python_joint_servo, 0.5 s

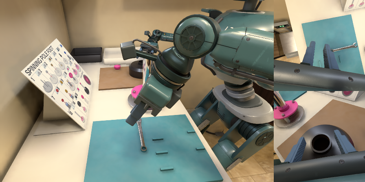R joints 131 131 -126 113 -60 69 -68, 320 -415 114, 57 66 -49, 76 -65 0, 69. L joints 123 72 -109 115 -85 68 17, 477 289 235, 45 -21 -87, -44 -90 -1, 21. Torso joints 363. Base. Camera 517 580 477, -14 -85 -52, -99 16 0
right.servo_j([2.286, 2.283, -2.193, 1.964, -1.042, 1.211, -1.194])
right.gripper.move(0.069)
left.servo_j([2.144, 1.255, -1.906, 2.006, -1.483, 1.194, 0.294])
left.gripper.move(0.021)
torso.move(0.363)
base.move(0.000, 0.000, 0.000)

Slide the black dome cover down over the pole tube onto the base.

right.servo_j([2.291, 2.293, -2.270, 1.937, -1.054, 1.171, -1.260])
